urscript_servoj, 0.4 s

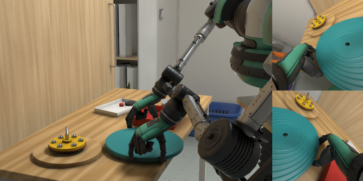R joints 52 97 -95 128 12 -32 87, 335 -353 821, 0 7 -100, 99 -11 -1, 74, tips 9 4 124, 19 96 125, 6 90 126, -10 40 63, -22 40 57. L joints 40 11 -84 106 0 -92 88, 342 -107 822, 2 -8 -100, -100 -2 -2, 53, tips 8 -1 123, 12 -93 124, 6 -44 71, -10 -41 63, -21 -39 57. Torso joints 307. Base. Camera 423 933 1292, -5 -97 -25, -100 5 -1
servoj([0.9056, 1.6849, -1.6551, 2.2289, 0.2110, -0.5665, 1.5170]) # right
rq_move(59) # right
set_thumb([0.009, 0.004, 0.124]) # right
set_index([0.019, 0.096, 0.125]) # right
set_middle([0.006, 0.090, 0.126]) # right
set_ring([-0.010, 0.040, 0.063]) # right
set_little([-0.022, 0.040, 0.057]) # right
servoj([0.7045, 0.1976, -1.4697, 1.8505, -0.0017, -1.5997, 1.5345]) # left
rq_move(115) # left
set_thumb([0.008, -0.001, 0.123]) # left
set_index([0.012, -0.093, 0.124]) # left
set_middle([0.006, -0.044, 0.071]) # left
set_ring([-0.010, -0.041, 0.063]) # left
set_little([-0.021, -0.039, 0.057]) # left
set_torso([0.307])
set_base([0.000, 0.000, 0.0000])

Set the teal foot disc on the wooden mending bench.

servoj([0.8972, 1.6710, -1.6710, 2.2277, 0.1624, -0.5521, 1.5525]) # right
rq_move(99) # right
set_thumb([0.015, 0.007, 0.125]) # right
set_index([0.024, 0.093, 0.126]) # right
set_little([-0.021, 0.040, 0.058]) # right
servoj([0.7068, 0.1891, -1.4930, 1.8402, -0.0015, -1.5789, 1.5536]) # left
rq_move(156) # left
set_thumb([0.015, -0.006, 0.124]) # left
set_index([0.016, -0.086, 0.125]) # left
set_middle([0.006, -0.044, 0.072]) # left
set_base([0.000, 0.000, 0.0002])
